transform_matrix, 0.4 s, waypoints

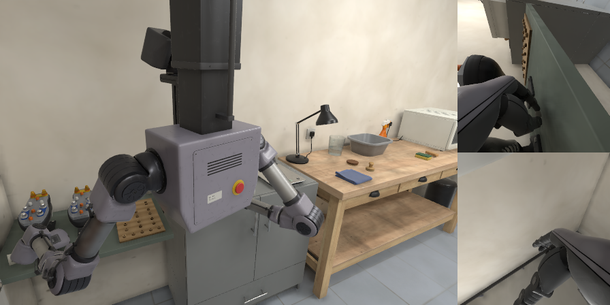R 237 -423 385, 2 -73 68, 82 40 41, 96, tips 15 -12 123, 26 105 124, 5 106 125, -16 106 122, -40 102 103. L 601 338 23, 77 -1 -63, -7 99 -9, 1, tips 15 -35 124, 22 -59 125, 5 -44 68, -12 -41 61, -27 -39 55. Base. Camera -567 438 813, 69 -64 -34, -67 -74 3
right matrix: 0.575 0.818 0.019 0.237 -0.552 0.404 -0.730 -0.423 -0.604 0.409 0.684 0.385; gripper: 0.096; thumb: 0.015 -0.012 0.123; index: 0.026 0.105 0.124; middle: 0.005 0.106 0.125; ring: -0.016 0.106 0.122; little: -0.040 0.102 0.103
left matrix: -0.628 -0.068 0.775 0.601 -0.117 0.993 -0.007 0.338 -0.769 -0.095 -0.632 0.023; gripper: 0.001; thumb: 0.015 -0.035 0.124; index: 0.022 -0.059 0.125; middle: 0.005 -0.044 0.068; ring: -0.012 -0.041 0.061; little: -0.027 -0.039 0.055
base: 0.000 0.000 0.000

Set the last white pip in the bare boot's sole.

right matrix: 0.575 0.818 0.019 0.237 -0.552 0.404 -0.730 -0.423 -0.605 0.409 0.683 0.385
left matrix: -0.700 0.181 0.691 0.578 0.102 0.983 -0.155 0.341 -0.707 -0.038 -0.706 0.024; gripper: 0.000; thumb: 0.016 -0.041 0.123; index: 0.022 -0.054 0.124; middle: 0.005 -0.044 0.067; ring: -0.012 -0.041 0.060; little: -0.027 -0.039 0.054
